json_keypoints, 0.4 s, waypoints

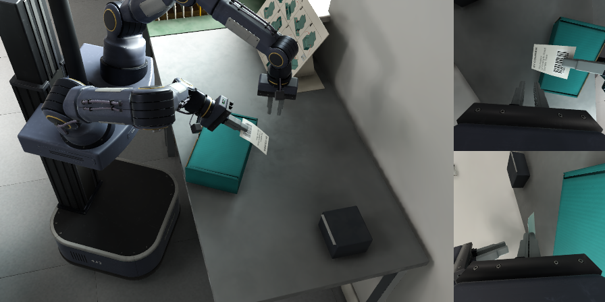R 518 -22 930, 86 8 -50, -50 -5 -87, 0. L 598 38 976, 2 0 -100, -99 -10 -2, 18. Base. Camera 675 -1003 2037, -13 62 -78, 97 26 4
{"right": {"points": [414.5, -32.0, 990.0, 523.0, -21.2, 938.9, 513.1, -22.3, 921.6]}, "left": {"points": [595.4, 37.8, 1096.1, 579.4, 36.1, 975.6, 617.2, 40.1, 976.6]}, "base": [0.0, 0.0, 0.000]}

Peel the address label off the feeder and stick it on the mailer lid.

{"right": {"points": [415.1, -34.5, 990.1, 523.5, -23.1, 938.9, 513.6, -24.3, 921.6]}, "left": {"points": [596.1, 35.8, 1096.1, 579.9, 34.4, 975.7, 617.7, 38.0, 976.5]}, "base": [-23.3, 14.7, -0.025]}
